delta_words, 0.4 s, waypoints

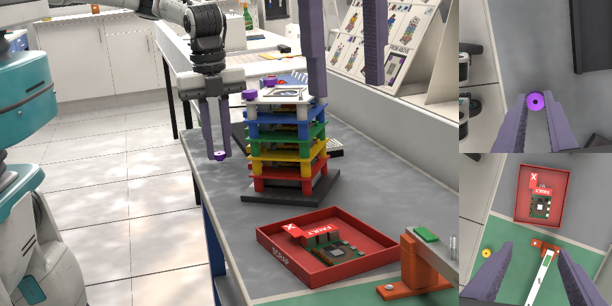R 118 130 631, 0 100 0, 92 0 38, 64. L -57 344 1091, 0 100 0, 98 0 20, 23. Base. Camera 379, -3 30 95, 99 11 0

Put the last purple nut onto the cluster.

R right 0 L right 20 up 100 near 26 ccw 37 close 23 B500500500
